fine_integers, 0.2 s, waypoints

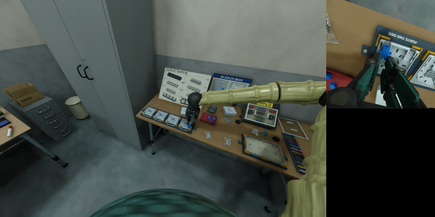R 670 -213 853, 18 -9 -98, 45 89 0, 12. Base. Camera 135 -2 1436, 76 -2 -65, -2 -100 0
66984,-21348,85291,6865,28603,-666,1187,0,0,0

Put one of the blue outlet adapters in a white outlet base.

66996,-21332,85226,6916,28581,-788,782,20,0,2
